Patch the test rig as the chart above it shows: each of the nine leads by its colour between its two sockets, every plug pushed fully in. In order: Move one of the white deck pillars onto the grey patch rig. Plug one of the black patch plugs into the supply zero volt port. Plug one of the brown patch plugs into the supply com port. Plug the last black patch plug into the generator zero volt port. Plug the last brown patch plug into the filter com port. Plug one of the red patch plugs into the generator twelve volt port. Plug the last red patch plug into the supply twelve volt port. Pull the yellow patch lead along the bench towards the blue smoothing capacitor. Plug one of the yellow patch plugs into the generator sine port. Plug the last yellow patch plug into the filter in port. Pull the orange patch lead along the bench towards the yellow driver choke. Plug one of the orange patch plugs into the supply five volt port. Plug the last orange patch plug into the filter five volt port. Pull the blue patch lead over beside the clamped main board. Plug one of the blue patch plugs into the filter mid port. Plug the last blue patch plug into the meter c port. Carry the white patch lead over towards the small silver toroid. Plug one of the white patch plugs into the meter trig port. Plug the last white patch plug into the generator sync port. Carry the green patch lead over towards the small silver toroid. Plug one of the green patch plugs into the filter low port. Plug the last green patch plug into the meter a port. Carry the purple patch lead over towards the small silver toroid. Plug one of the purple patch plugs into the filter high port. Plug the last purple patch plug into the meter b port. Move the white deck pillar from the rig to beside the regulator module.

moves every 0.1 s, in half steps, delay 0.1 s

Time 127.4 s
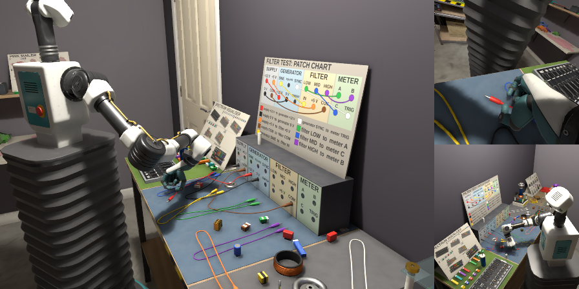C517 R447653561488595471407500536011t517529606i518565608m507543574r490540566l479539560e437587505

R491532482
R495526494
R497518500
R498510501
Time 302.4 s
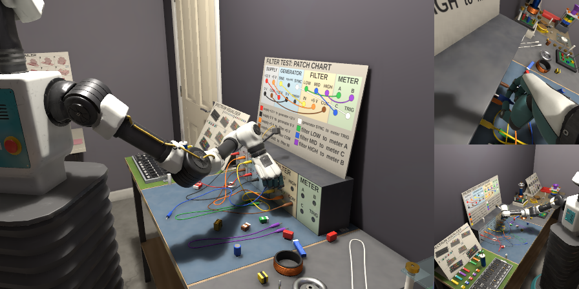C517 R547634529517595526541517410001t518535606i521556608m507546563r490543556l478542551e474590479

Rt502516491i501483488
Rt503518490i504482487
Ri504482487
hold
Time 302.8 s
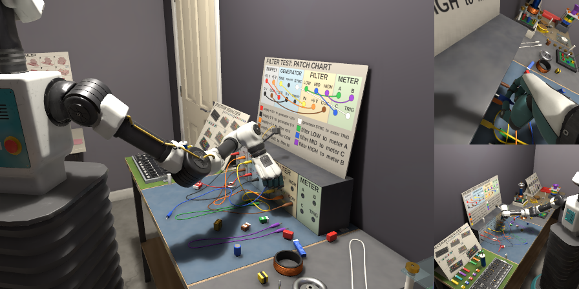C517 R547634529517595526541517410000t518535605i519556608m507546563r490543556l478542551e474590479

hold
R501496502
R505496504
R509496506
R510494507
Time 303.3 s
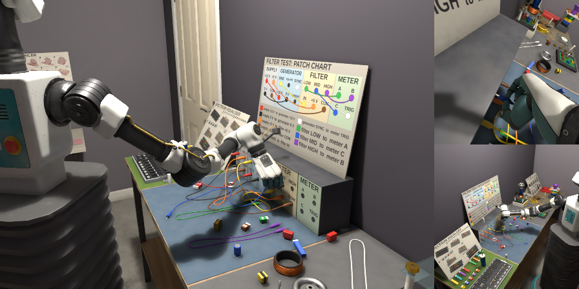C517 R547634529517595526541517410000t518535605i519556608m507546563r490543556l478542551e474590479

R509496508
R512494509
R516494511
R518494511
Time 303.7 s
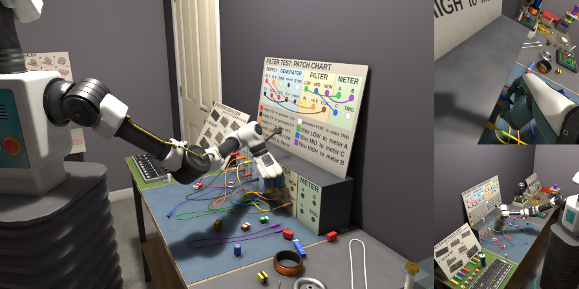C517 R549634530517595526540517410000t517536605i519556608m507546563r490543556l478542551e474590482

R518496511
R514496509
R513498508
R513498508
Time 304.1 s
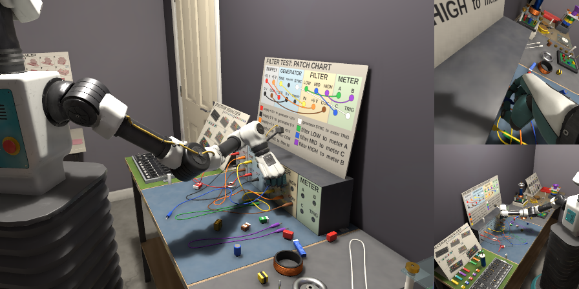C517 R550634530517595525540517410000t516536605i519556608m507546563r490543556l478542551e474588485

R513496508
R512494509
hold
R510496510
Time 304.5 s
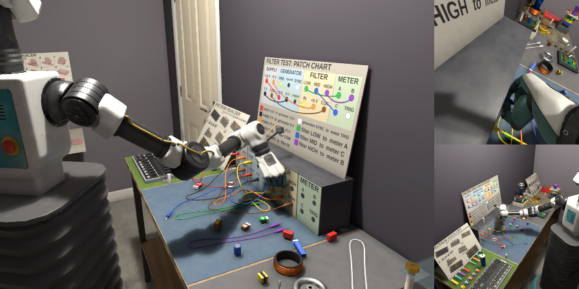C517 R551634530517595526540517410000t515536605i519556608m507546563r490543556l478542551e474588485

hold
hold
R504496505t504512494i503487493
R497498500t501503499i501497499
R497498500500500500500t500498500i500501500
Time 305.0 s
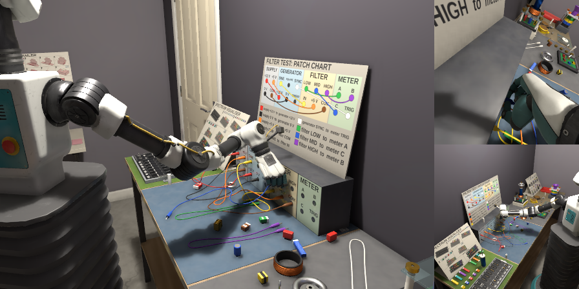C517 R551634530518595526540517410000t515536605i519556608m507546563r490543556l478542551e474588485

R497498500t500496501i500503500
Rt500494501i499508500m500500501r500500501l500500501
R494494499t502492502i499509499m500499505r500499502l501499504
R493486498t502495501i499507500m500499506r500498506l501499503
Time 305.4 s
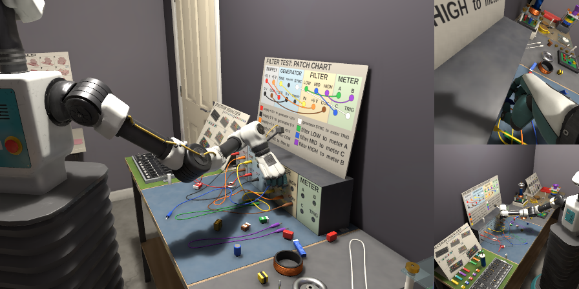C517 R551634530518595526540517410006t515532606i518560608m507546563r490543556l478542551e474589483

R490478497500498500500t502499500i499502500m500500506r500499504l501498505
R477466499498486501500i500499500m500500506l500500503
R462458503496472505500m500499505r500498503l500500503
R450460510494456509500t501501500m500499504r500498504l500500502
